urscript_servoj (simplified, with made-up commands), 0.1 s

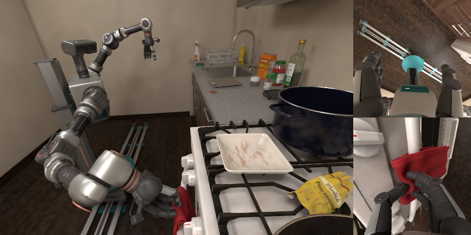R joints 112 129 -88 66 -86 66 -36, 167 -930 808, 57 -35 -74, -63 39 -67, 5, tips 0 -14 145, 23 -3 144, 0 9 147, -23 -3 143. L joints 142 6 -131 52 -32 103 -57, 555 61 1124, 0 0 -100, 0 -100 0, 126, tips 0 76 145, 23 -74 147, 0 -74 147, -23 -74 147. Torso joints 460. Base. Camera 43 -1215 1282, 43 77 -47, 86 -51 -7
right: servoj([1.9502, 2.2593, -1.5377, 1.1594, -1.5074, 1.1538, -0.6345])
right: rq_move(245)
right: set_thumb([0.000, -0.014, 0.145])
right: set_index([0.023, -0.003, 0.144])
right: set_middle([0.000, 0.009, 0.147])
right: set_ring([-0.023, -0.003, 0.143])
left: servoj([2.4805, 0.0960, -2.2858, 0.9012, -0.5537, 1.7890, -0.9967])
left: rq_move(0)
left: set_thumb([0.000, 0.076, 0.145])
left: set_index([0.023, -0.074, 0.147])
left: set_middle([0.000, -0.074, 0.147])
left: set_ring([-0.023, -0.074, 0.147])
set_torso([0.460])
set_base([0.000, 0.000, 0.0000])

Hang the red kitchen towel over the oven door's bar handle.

right: servoj([1.9509, 2.2628, -1.5375, 1.1629, -1.5067, 1.1529, -0.6349])
right: rq_move(179)
right: set_thumb([0.000, -0.046, 0.152])
right: set_index([0.023, 0.045, 0.154])
right: set_middle([0.000, 0.040, 0.153])
right: set_ring([-0.023, 0.044, 0.153])
